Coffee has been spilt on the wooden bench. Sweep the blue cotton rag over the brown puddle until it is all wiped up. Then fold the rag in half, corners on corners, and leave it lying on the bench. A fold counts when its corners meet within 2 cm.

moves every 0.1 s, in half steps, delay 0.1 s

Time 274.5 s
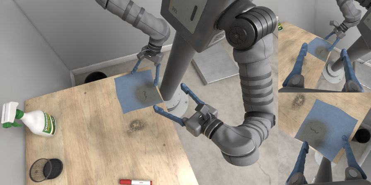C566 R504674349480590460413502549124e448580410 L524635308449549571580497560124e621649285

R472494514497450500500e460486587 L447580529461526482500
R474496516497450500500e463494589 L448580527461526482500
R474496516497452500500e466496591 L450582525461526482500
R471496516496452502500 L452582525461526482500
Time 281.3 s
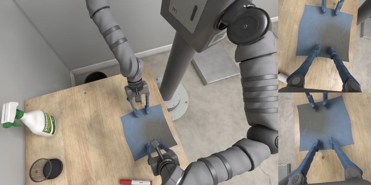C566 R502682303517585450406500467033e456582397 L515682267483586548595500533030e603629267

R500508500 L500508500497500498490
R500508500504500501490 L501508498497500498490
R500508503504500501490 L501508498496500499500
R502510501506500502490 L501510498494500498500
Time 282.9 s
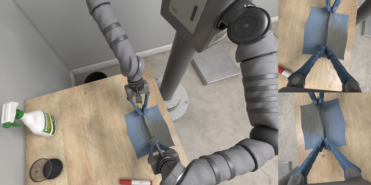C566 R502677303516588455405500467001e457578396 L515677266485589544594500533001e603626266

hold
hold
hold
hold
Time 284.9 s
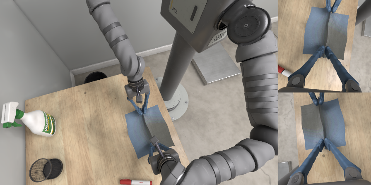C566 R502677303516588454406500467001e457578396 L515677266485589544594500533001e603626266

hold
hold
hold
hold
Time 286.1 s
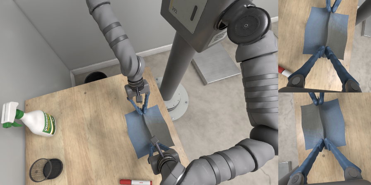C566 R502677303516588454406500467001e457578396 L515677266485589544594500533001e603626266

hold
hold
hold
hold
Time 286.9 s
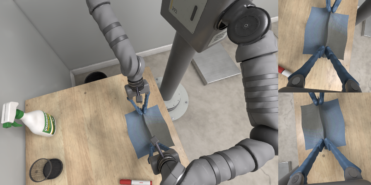C566 R502677303516588454405500467001e457578396 L515677266485589544594500533001e603626266

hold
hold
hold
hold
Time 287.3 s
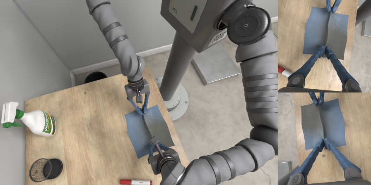C566 R502677303516588454405500467001e457578396 L515677266485589544594500533001e603626266

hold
R498498499 L500498500
R494486498499500502500 L494486498499500502500
R488470496498500503500e502474504 L488470496498500503500
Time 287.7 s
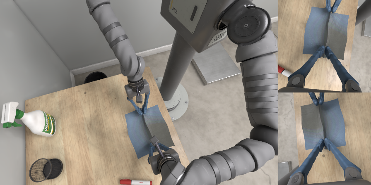C566 R502677303516588455406500467001e457577396 L515677266485589544594500533001e603626266

R480446493498500506500e503456510 L479448492497500508500
R473428490496500509500e505444514 L473430490496500509500
R468416487496500512500 L469416488496500512500
R468414489496500512500 L468412489496500512500
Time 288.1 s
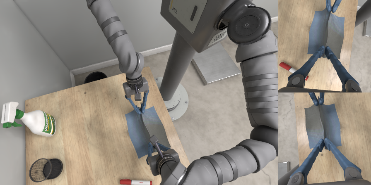C566 R499668302512587453406496467001e458569398 L511668265481589542594504533001e601623265

R474420491497500510500 L474418491496500512500e484482491
R482430494497500510500 L482430494497500510500
R498456499497500508500 L498456499497500510500
R512484504497498508500 L512486504497500508500
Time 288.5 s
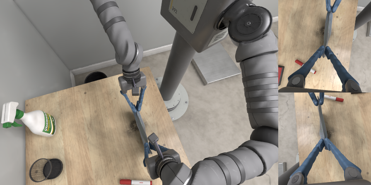C566 R494655301507587451406489468001e459561401 L507655264476588540594511533001e599620264

R527518510497500508500 L529516508497500508500
R538540513497500510500 L537540514497500508500
R547554517497500510500 L545554516497500510500
R552558517496500509500 L552558517497500510500
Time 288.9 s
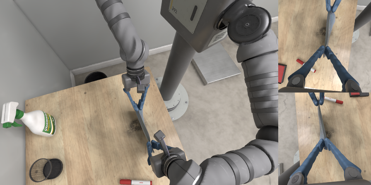C566 R499658302503587450407484467001e463560397 L512658265472588539593516533001e609621266

R555560520496500509500 L553560519497500510500e583502525
R554560521497500508500 L555560520497500508500
R553556519497500508500 L553558519497500508500
R553554519498500506500 L553554519
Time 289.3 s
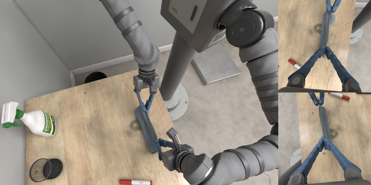C566 R508667305498586448408479468001e467564391 L520668268467587537592521532001e623621270

R553552519498500506500 L553550519498500506500
R550548519498500506500 L553546519
R549542518e512548474 L550540516499500504500
R544534517e508544479 L545534516
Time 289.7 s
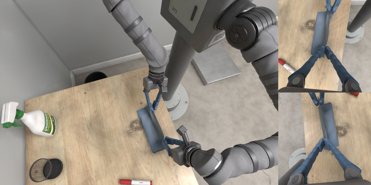C566 R516676308495585447409475468001e470570386 L529676271464586537591525532001e633617273

R535524513 L535526513499502502500
R527516510499500502517 L527518510500500500516
R518506506 L520508507498500499500
R514500505 L515500506
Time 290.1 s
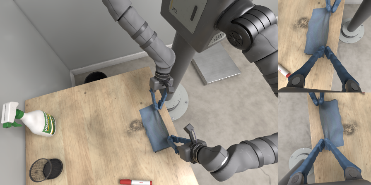C566 R522680310495584447409474468001e471575383 L534680273463585536591526532002e638617276

R506496505
hold
hold
R500500500
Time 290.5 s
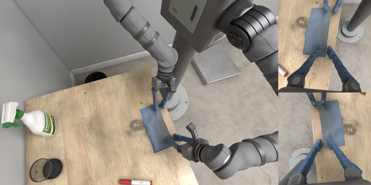C566 R523680311495584447409474468018e472574383 L536680274463586536591526532017e639618277

hold
hold
hold
hold
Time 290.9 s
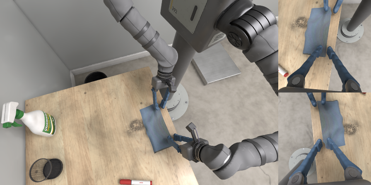C566 R523680311495584447409474468018e472574383 L536680274463586536591526532017e639618277

R503496502501500498506 L503496500500500500507
R505492504501500498521 L507490500500500500522
R509482509 L513482499
R509472514500500500540 L517472497500500500540
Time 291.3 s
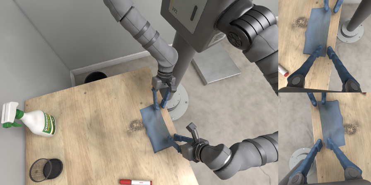C566 R524679311495585447409475468018e471574383 L537679274463586536591526532017e640618278

R508454523501500498540 L521456488501500498540
R502438531502500494540 L524440478504500495540
R495418541505500489533 L523418465505500489532
R488404548506500485540e453432572 L521404454507502483539
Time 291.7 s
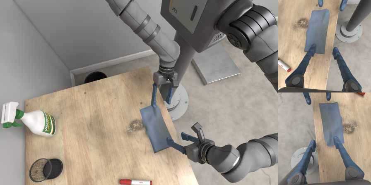C566 R525671315497585447408476468077e469567388 L540671271464586537591524532087e641615278

R480396555507500480526e446428589 L518394444508502479500
R473396557507500480512 L512394439508500479518
R472410549506500482500 L507410446506500482500
R477430538505500486500 L504430456505500486500
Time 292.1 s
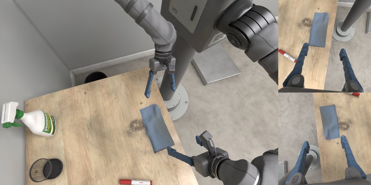C566 R521655324505587450406487468124e460556403 L543655262474588540594513533124e635599271

R486458522504500491500 L504458474
hold
R498494503
hold
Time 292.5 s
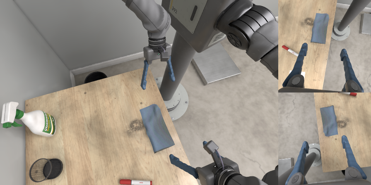C566 R519647328509587452406492467124e457554409 L543647258478588542594508533124e632593269

hold
L500500500
hold
hold
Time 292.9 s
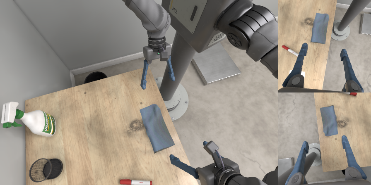C566 R519647328509587452406492467124e457554409 L543647258478588542594508533124e632593269

hold
hold
hold
hold
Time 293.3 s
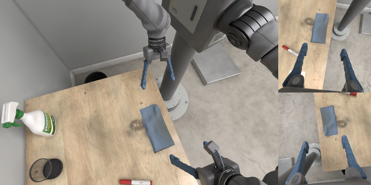C566 R519647328509587452406492467124e457554409 L543647258478588542594508533124e632593269

hold
hold
hold
hold
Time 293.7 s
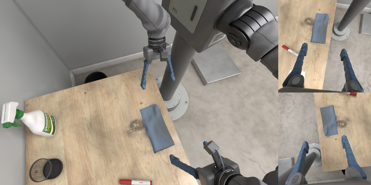C566 R519647328509587452406492467124e457554409 L543647258478588542594508533124e632593269

hold
hold
hold
hold
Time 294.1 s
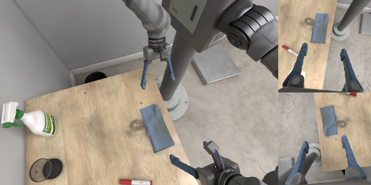C566 R519647328509587452406492467124e457554409 L543647258478588542594508533124e632593269

done
